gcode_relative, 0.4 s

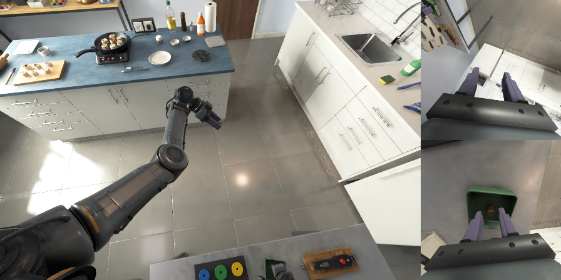R 225 -313 48, 9 -12 -99, 78 63 0, 36. L 649 224 355, 15 -74 -66, 83 45 -32, 52. Base. Camera 218 31 1012, 44 24 -87, 48 -88 0

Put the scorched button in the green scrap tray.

T1 G91 G1 X0.6 Y-0.1 Z71.5
